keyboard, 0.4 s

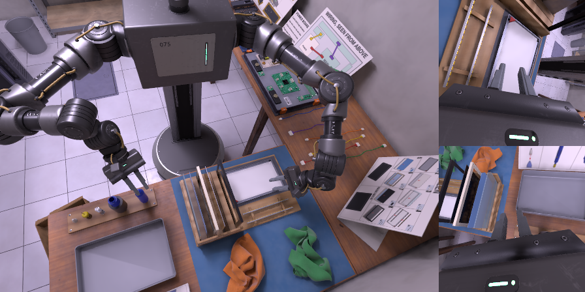R -194 734 224, 42 76 -49, -76 1 -65, 22. L 299 878 299, -62 78 12, -38 -42 82, 28. Base. Camera 977, 7 88 47, 100 -8 0

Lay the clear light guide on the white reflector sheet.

L> a53 r56 w13 k2 q15 l4
